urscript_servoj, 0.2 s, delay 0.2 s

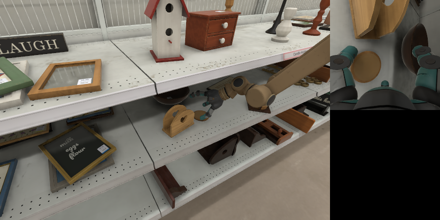R joints -2 79 149 39 57 4, 776 138 677, 53 55 -65, 85 -37 38, 121, tips 0 -71 120, 62 36 120, -61 35 120. Torso joints 41. Camera 223 638 1169, 72 -37 -58, -46 -89 0
servoj([-0.0310, 1.3786, 2.6019, 0.6869, 0.9892, 0.0640])
rq_move(23)
set_thumb([0.000, -0.071, 0.120])
set_index([0.062, 0.036, 0.120])
set_middle([-0.061, 0.035, 0.120])
set_torso([0.041])

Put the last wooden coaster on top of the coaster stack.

servoj([-0.0468, 1.4186, 2.5759, 0.5985, 1.0277, 0.1209])
rq_move(39)
set_thumb([0.000, -0.066, 0.120])
set_index([0.056, 0.033, 0.120])
set_middle([-0.055, 0.032, 0.120])
